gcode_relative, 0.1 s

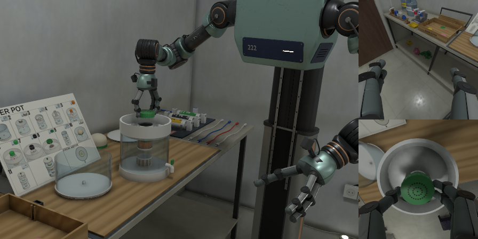R 355 -367 254, 0 0 -100, -100 -6 0, 60, tips 0 -41 145, 12 37 146, -12 36 147. L 565 294 232, 71 -44 -55, -54 -84 -2, 126, tips 0 75 145, 12 -74 147, -12 -74 147. Base. Camera 1259 621 597, -72 -65 -27, -68 73 5

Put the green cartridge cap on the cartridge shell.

T1 G91 G1 X0.1 Y0.6 Z-13.4 A0.6 B0.4 C0.1 S45.0
